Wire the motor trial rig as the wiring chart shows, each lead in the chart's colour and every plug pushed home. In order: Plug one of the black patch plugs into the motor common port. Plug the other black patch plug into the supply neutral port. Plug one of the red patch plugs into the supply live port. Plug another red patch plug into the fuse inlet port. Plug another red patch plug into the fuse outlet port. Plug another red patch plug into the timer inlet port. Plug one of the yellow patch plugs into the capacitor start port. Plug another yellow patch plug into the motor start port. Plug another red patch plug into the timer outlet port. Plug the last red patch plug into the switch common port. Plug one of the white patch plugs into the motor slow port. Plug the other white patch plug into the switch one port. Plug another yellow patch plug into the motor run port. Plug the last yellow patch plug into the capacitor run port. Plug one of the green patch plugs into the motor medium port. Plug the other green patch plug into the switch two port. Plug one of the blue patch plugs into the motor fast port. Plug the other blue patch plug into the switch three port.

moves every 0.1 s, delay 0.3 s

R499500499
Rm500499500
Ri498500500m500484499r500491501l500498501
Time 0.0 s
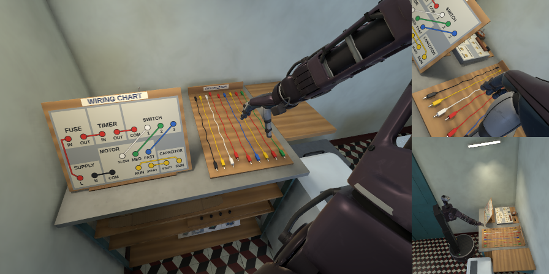C543 R534586352500600500442500581081t513490603i518589604m503590605r489590602l476588586e560493291 E464544

Ri496500500m500463488r500464495l502480506
Ri496500500m501452468r502446473l505455497
Ri497500500m502463463r502455456l506448474
Rm502483472l504465460
hold
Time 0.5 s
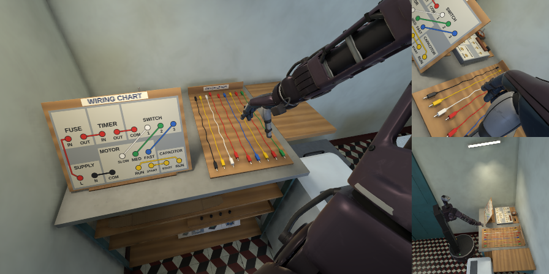C543 R534586352500600500442500581069t513490603i514589604m504554594r489555597l478568591e560493291 E464544

Rm500498494l500499486
Rt500501500i500499500m500499496r500501495l500501495
R501504498501497503500t500511501i500489501
R504511495503493508500t500512501i500487501
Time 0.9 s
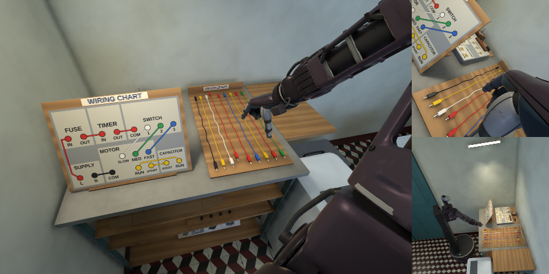C543 R534586352500600500442500581061t513489603i513589604m505537566r491533559l482532552e560493291 E464544

R509522490503490512500t500515501i500485501r500500499
R512532485503489513500t500513500i500487500
R513538479502488512500t500513500i500487500
R513540473501487511500t500513500i500488500
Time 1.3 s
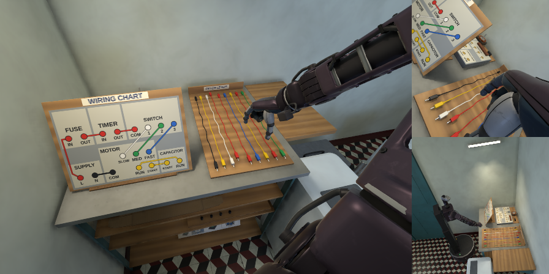C543 R536591350490599502436492576042t513501604i513576605m505536563r491534555l482533550e573501290 E464544

R514538468499486510500t500511500i500489500
R515535464497486509500t500509500i500495500
R516529462495486507500t500502500i500495500
R514524460492486505500t500503500i499498500
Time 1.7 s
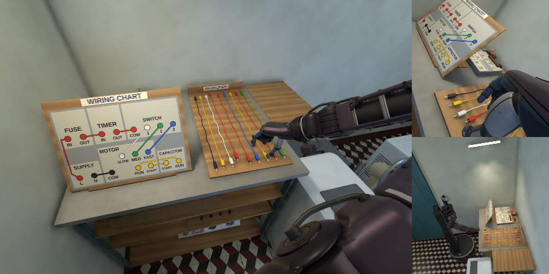C543 R541606340473596500426479563020t513516605i513561605m505536563r491534555l482533550e589519288 E464544

R511518462490487503500t500504499i500495499m500501499
R509514467489489501500t501515496i502485496m500500498r500500498l501500498
R505512472489490500500t500505499i500495499m500500499r501500500l501500500
R503511476488491499500t501509498i501491498m500500498r500500498l500500498
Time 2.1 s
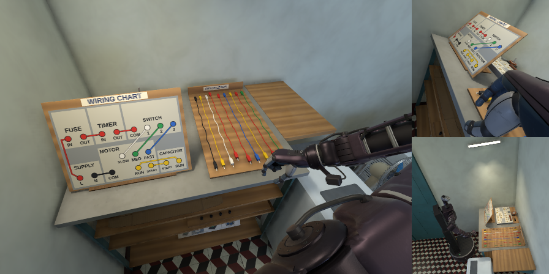C543 R546617324466593486417477550013t513521605i513556605m505536563r491534555l482533550e591524290 E464544

R501507484491494499500t499493502i498509502m500500501r500500501l500500501
R499503493i499508502
hold
hold
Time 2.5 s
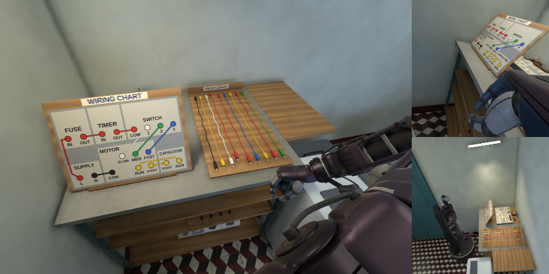C543 R548621314469590469411484543000t513530603i514547603m505536561r492534554l482533549e589526294 E464544

hold
hold
hold
R498500500
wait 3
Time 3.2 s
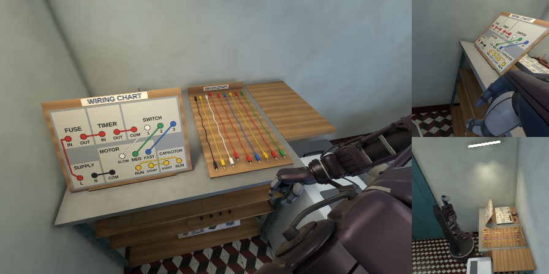C543 R548621313469590468411485543011t512522604i513556605m505536562r492534555l482533550e589526294 E464544

B502497506
B507489521
B513479538
B518471551
B519469555
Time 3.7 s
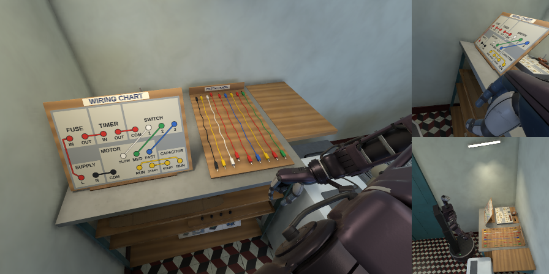C543 R548621314469590469411484543011t512522604i513556605m505536562r492534555l482533550e589526296 E464544

B517472551
B513479539
R497497496 B507489521
B503494512
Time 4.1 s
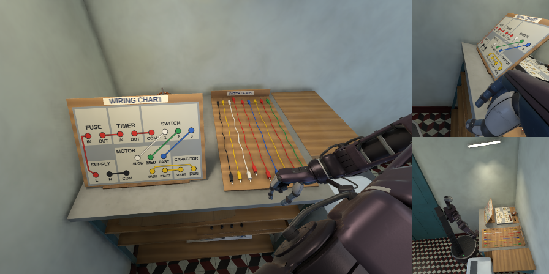C544 R548621313469589468411485543011t512522604i513556605m505536562r492534555l482533550e588526293 E464544

B504487521
B508476538
R502503505499500500500 B511468551
B512466555
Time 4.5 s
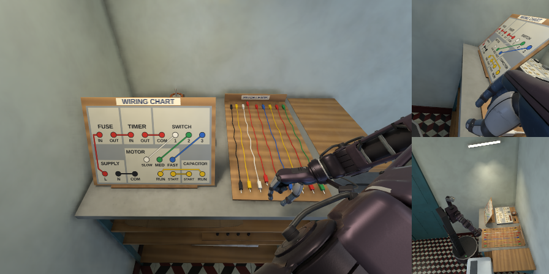C543 R548620314470590469411485543011t512522604i513556605m505536562r492534555l482533550e590526296 E464544

B511469550
B508477537
B504489519
B501493512
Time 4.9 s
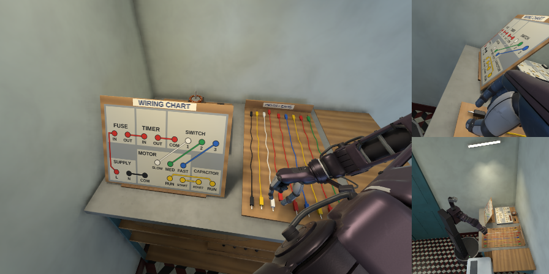C544 R548621313469589467411485543011t512522604i513556605m505536562r492534555l482533550e588526293 E464544

B501486523
B503474541
B505466552
B505465555
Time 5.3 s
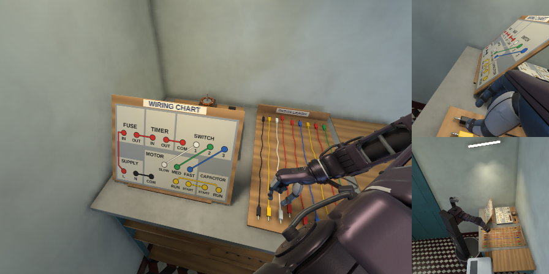C543 R548620314470590468411485543011t512522604i513556605m505536562r492534555l482533550e590526296 E464544

B504469550
B502478535
B501490516
hold
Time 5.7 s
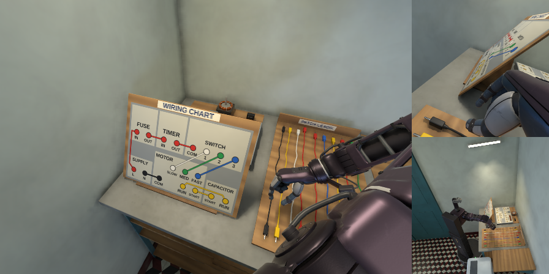C544 R548621313469589467411485543011t512522604i513556605m505536562r492534555l482533550e588526293 E464544

hold
hold
hold
R499509496495498499500
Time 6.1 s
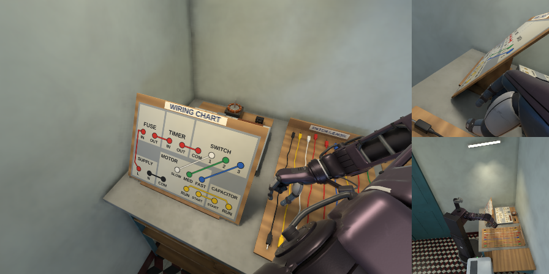C543 R548621313470590468411485543011t512522604i513556605m505536562r492534555l482533550e589525295 E464544

R497517491491496498500
R496521489488495498500
R496521489487496498500
R496520490487496497500
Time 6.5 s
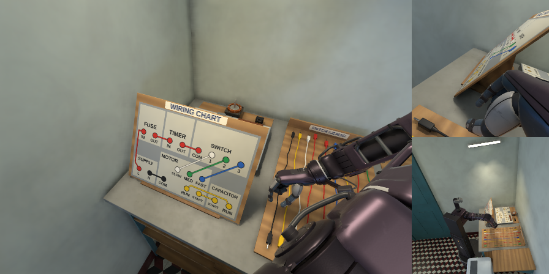C543 R548624311471588462410489541011t512522604i513556605m505536562r492534555l482533550e588528297 E464544

R496517491488497497500
R496510495492498498500
R498503498
hold
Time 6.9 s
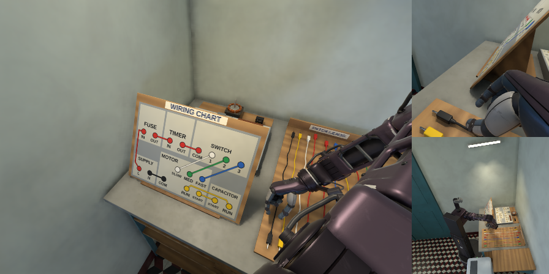C543 R547632307477580445407499537011t512522604i513556605m505536562r492534555l482533550e587537302 E464544

hold
hold
R495504489500503500500t500501500i500499500
R491508478500505500500t501506499i501494499m500500499r500500499
R491510476500507500500t500501500i500499500m500501500r500499500
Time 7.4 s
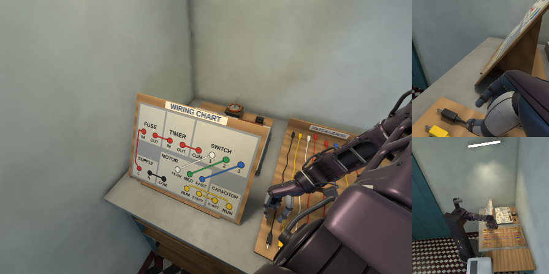C543 R546633306478579442407500536011t512522604i513556605m505536562r492534555l482533550e587538303 E464544

R493511480500506500500t500501500m500501500r500500501
R496507489501504500500m500500501r500500501
R498503496
hold
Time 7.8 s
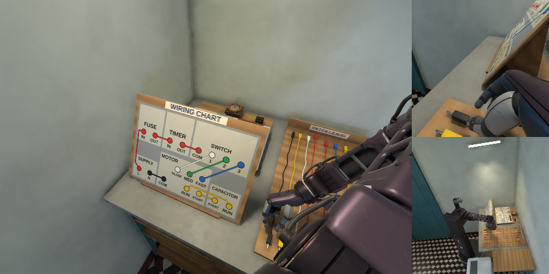C543 R544636299473579444410500543007t513525604i513553605m505537562r492534555l482533550e589540302 E464544

hold
hold
R499500499
R498502498
R498504498
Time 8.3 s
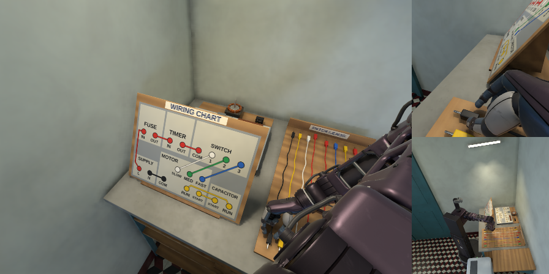C543 R543638297472579445411500545008t513525604i513555605m505537563r492534556l482533550e589541302 E464544

R499504499
R499503500
R499503500
hold
R499502500
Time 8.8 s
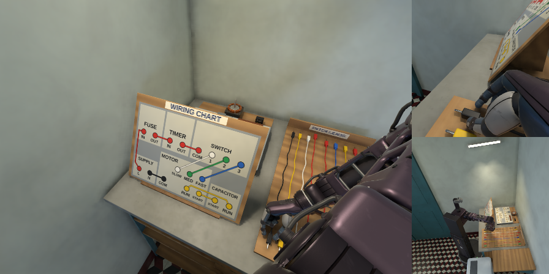C543 R543639297472579445411500545008t513525604i513555605m505537563r492534556l482533550e589542302 E464544

R499502500
R499500500
hold
hold
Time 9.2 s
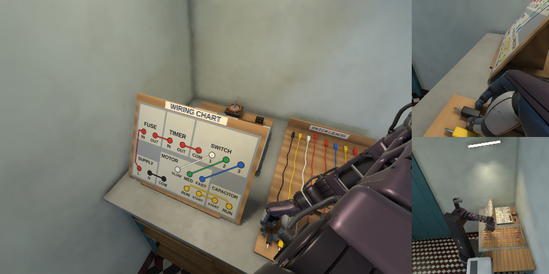C543 R543640297472579445411500545009t513525604i513555605m505537563r492534556l482533550e589543302 E464544

Rt499499500
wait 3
R500499499
R501499498499500500500t499504500i500495500
Rt500504500
Rt500504500i500494500
Rt501504500i501494500
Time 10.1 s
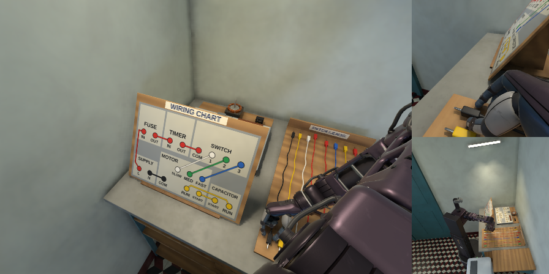C543 R543640296472579445411500545008t512524604i513554606m505537563r492534556l482533550e589543302 E464544

Rt500502500i500498500
Rt501505499i501494498m500500499r500500499
Rt501511496i502489495m500500497r500500497l500500498
Rt502515494i503485493
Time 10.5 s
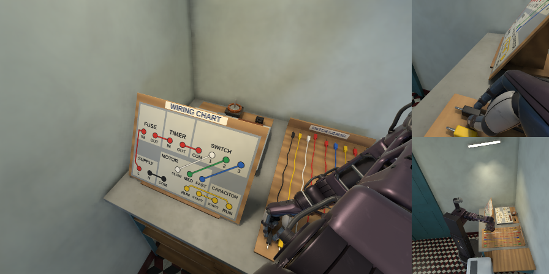C543 R543640296472578445411500545003t513527605i513549606m505537563r492534556l482533550e589543302 E464544

Rm500500497l501500498
Rt501515495i502486495m500500497r500500498l501500498
Rr500500498
Rm500500497r500500498l500500498
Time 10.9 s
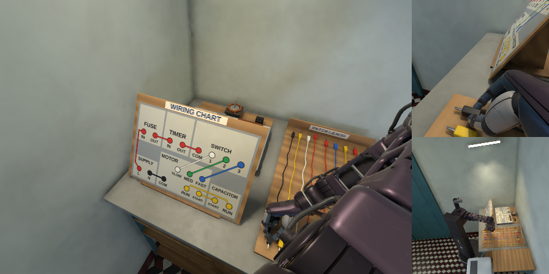C543 R543640296472578445411500545001t513529604i514548605m505537560r492534553l482533548e589543302 E464544

hold
Rt502514495i503485494m500500497r500500498l500500498
R499496500
R499491499
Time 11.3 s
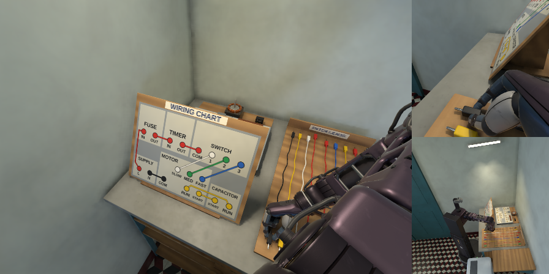C543 R543640296472578445411500545001t512529604i513548606m506537557r492533551l482533546e589543302 E464544

R501485504503498502500m500500498r500501498l500501498
R503482512509495505500
R505482523514492507500
R506486532516491507500
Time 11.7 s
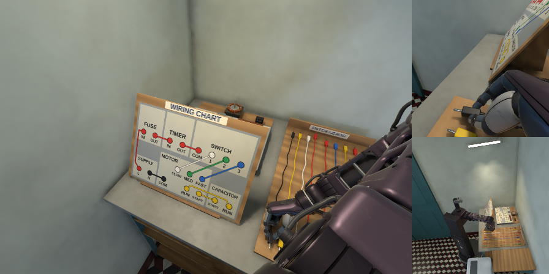C543 R544637297472579446410499544001t512529604i515548606m506537554r492534549l482533544e589540301 E464544

R505489540516492507500t503514495m500501499r499501499l500501499
R502490545516492507500
R497489547517492507500
R493488547518493506500
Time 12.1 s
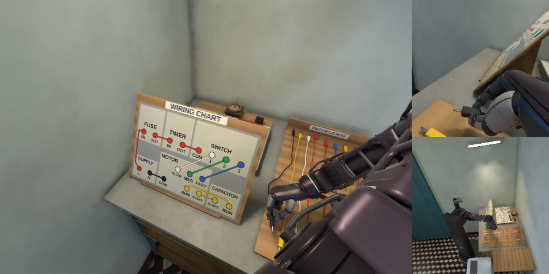C543 R546631310469586460407482532001t512529604i515548606m506537553r492534548l482534543e589537300 E464544

R489486547518494505500
R485485546518494505500t504514495r500501499
R480483544518494505500
R476482542519494504500
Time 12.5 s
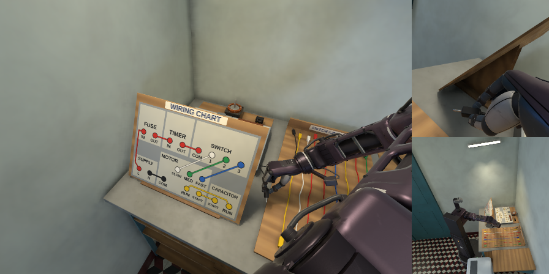C543 R544626329465591478407468516001t512529604i515548606m506538552r491535547l482535542e589541301 E464544

R473481540519495503500
R471481538519495503500
R469480536519495503500
R466480534519495502500
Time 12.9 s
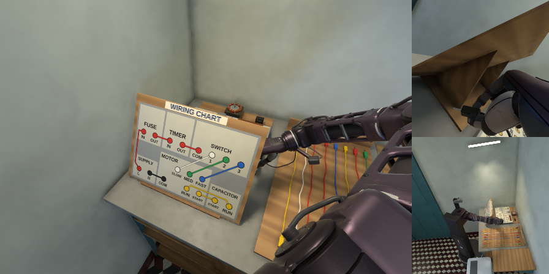C543 R535619348461592498408461498001t514529604i515548606m506538552r491536547l482535542e589547303 E464544

R464481532520496501500
R462482529520496501500
R463483526519495501500
R466485522517495500500
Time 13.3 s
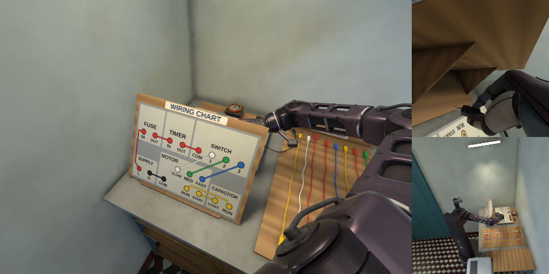C543 R522611363457588519410461481001t514529604i515548606m506538552r491536547l482535542e587557306 E464544

R470488518515496499500
R475491514513497499500
R482494509510498500500
R491497504
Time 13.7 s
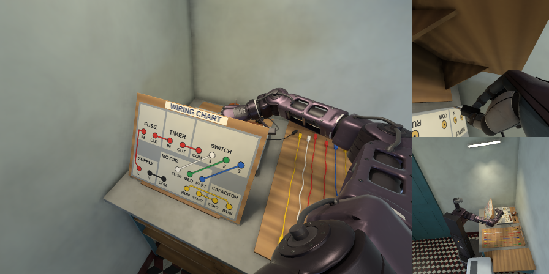C543 R508605373455582537412467466002t514529604i515548606m506538552r491536547l482535542e581568311 E464544

R497499501502500500500
hold
hold
hold
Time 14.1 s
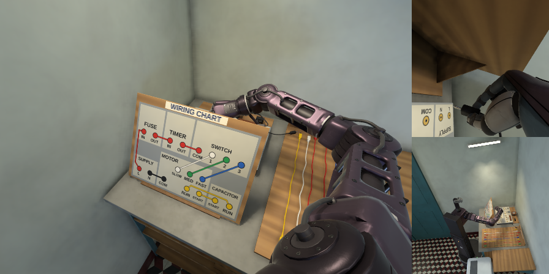C543 R504604376455578543413471461002t515529604i515548606m506538552r491536547l482535542e578571313 E464544

hold
R500500498
R501500497
hold
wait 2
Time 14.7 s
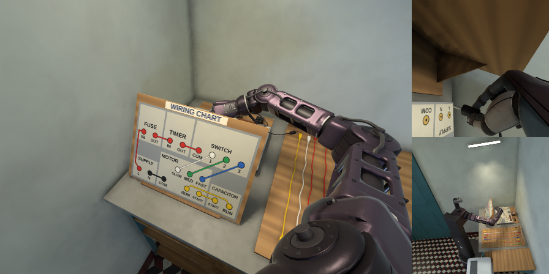C543 R504604376455578543413471461002t515529604i515548606m506538552r491536547l482535542e578570312 E464544

hold
hold
R499504499e500503501
R499512499e500512501
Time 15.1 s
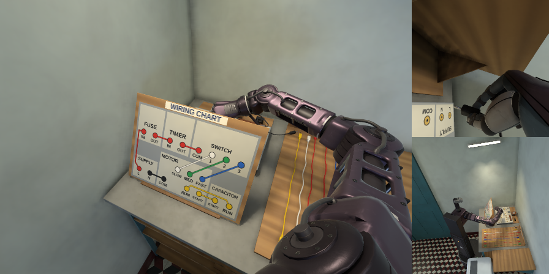C543 R504604375455578543412471461002t515529604i515548606m506538552r491536547l482535542e578570312 E464544

R499521499e500521500
R499526499e499525500
R499527499e499525500
R500524499e499523500
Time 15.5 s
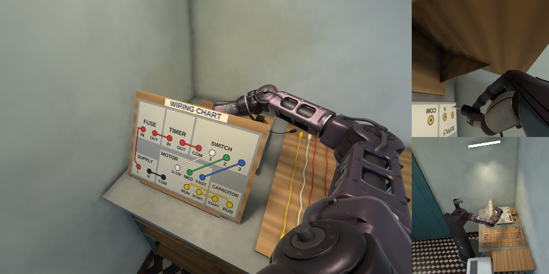C543 R504604375455578543412471461002t515529604i515548606m506538552r491536547l482535542e578570312 E464544

R500519499e500520500
R499512499e500516501
hold
hold
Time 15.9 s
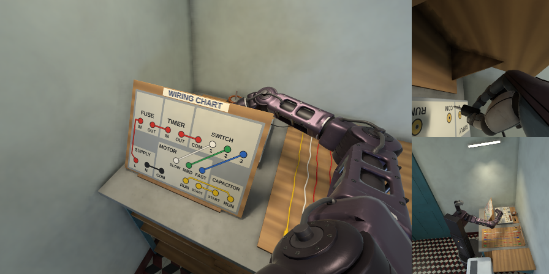C543 R504606375455578543413471461002t515529604i515548606m506538552r491536547l482535542e578571312 E464544

hold
R500500499
hold
hold
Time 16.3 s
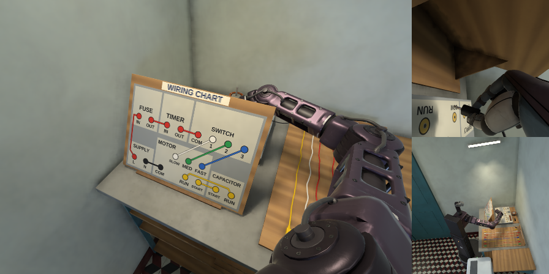C543 R504604375455578543413471461002t515529604i515548606m506538552r491536547l482535542e578570312 E464544

hold
R490500506507497499500
R480500512514495498500
R474504515517494497500
R473507515518495496500
R476510510518495496500
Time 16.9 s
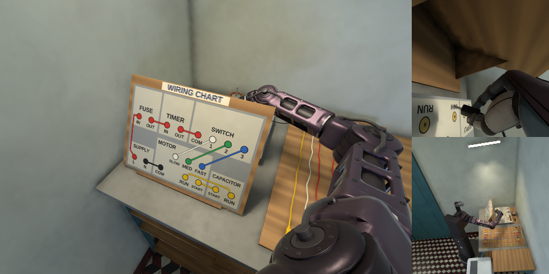C543 R501604377454576547413474457002t515529604i515548606m506538552r491536547l482535542e575573314 E464544

R481509504517495497500
R489505501511497498500
hold
hold
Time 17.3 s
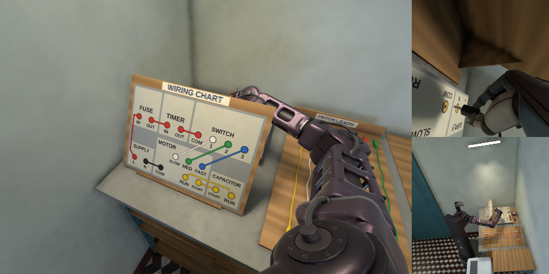C543 R492607383454565560416490446002t515529604i515548606m506538552r491536547l482535542e569578317 E464544

hold
hold
hold
hold
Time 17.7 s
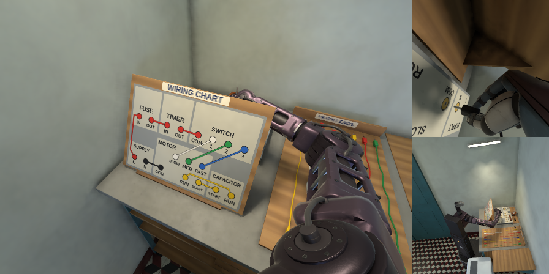C543 R490608383453561564417495444002t515529604i515548606m506538552r491536547l482535542e568578317 E464544

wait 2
R503501496503500498500
R505503493505500497500
R504503494
R502503497501500499500
R500504499
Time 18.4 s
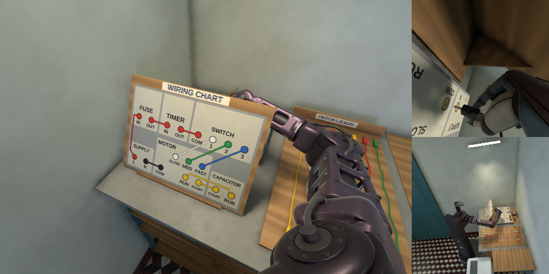C543 R491608383454561565417497444002t515529604i515548606m506538552r491536547l482535542e570578316 E464544

R499505499
R499504499
R500504499
R500504499
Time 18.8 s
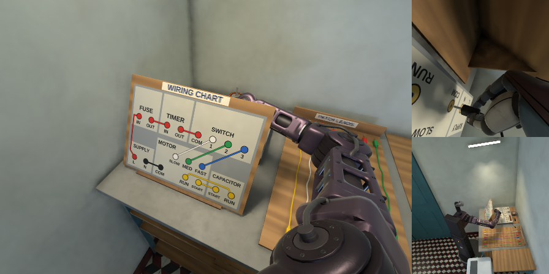C543 R492610382455560566417499444002t515529604i515548606m506538552r491536547l482535542e571578316 E464544

R499503499
R499502499
hold
hold
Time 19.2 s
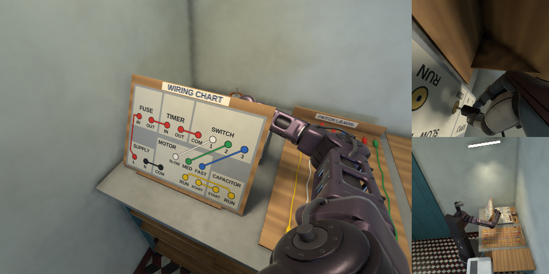C543 R492612382455560566417499444001t514529604i515548606m506538552r491536547l482535542e570579316 E464544

hold
R499503501t503521491i503478489m500500501r500500501l500500501
R499505502t504527487i504473485
R500507501i505472485
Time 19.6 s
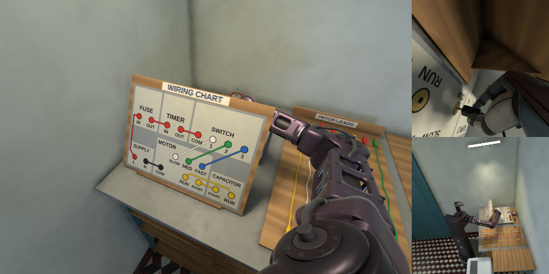C543 R492612382455560566417499444001t514529604i515548606m506538552r491536547l482535542e570579316 E464544

R500508500t504527487i506473485
R500509500r500500499
R500510501500500499500
R500512501
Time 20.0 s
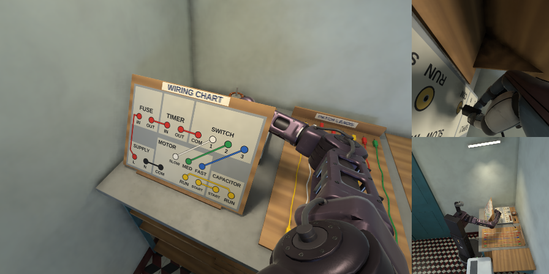C543 R492613383455560566417499444000t514530604i513548605m506538553r491536548l481535543e570580316 E464544

R500512501
R500510501
hold
hold
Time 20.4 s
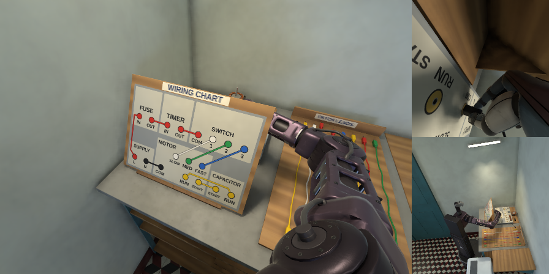C543 R492615383455559567417499444000t512530604i513548605m506538553r491536547l481535543e570581316 E464544

hold
R500503500t504513495i503484494
R500499498500500500500t501500500i500499500
Rt500498500i500502500
R500499497t499496500i499504500
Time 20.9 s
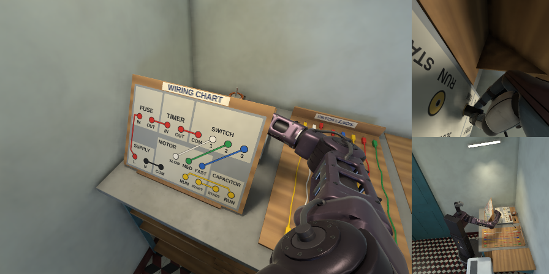C543 R492615383455559567417499445000t511531603i513549606m506538553r491536547l481535543e570581316 E464544

R503495492t500493500i499506499m500500502r500500501l500500501
R509490486t501493500i500506499r500497503l501498504
R518485485t501496501i500504500m500498504r500498505l500499503
R526482487i500501500m500497505r500499503l501498505
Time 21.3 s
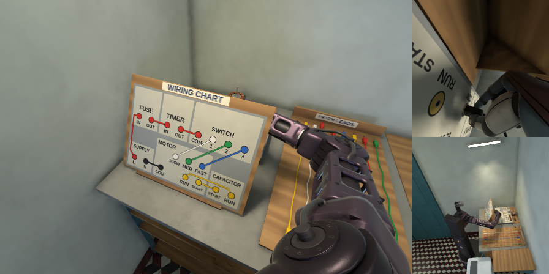C543 R492615381455559567417499445005t511527604i513552606m506538553r491536547l481535543e572579314 E464544

R536480489m500499506r500500502
R544480489500501499500r500501503
R547480489499505498500
R548480490499509496500r500501503l500500501e514424484
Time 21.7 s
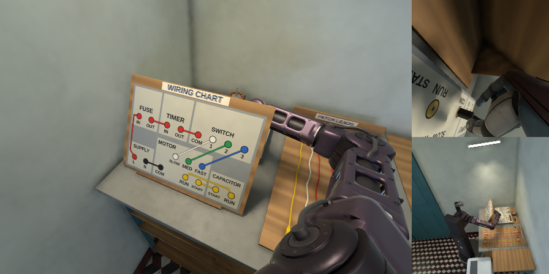C543 R501609376455559567417499445011t512522604i513557605m506535558r492534551l482533547e582569309 E464544

R549482492499514494500m499500501r500500502
R552484493499517494500
R551487493499518494500
R548490493500518495500
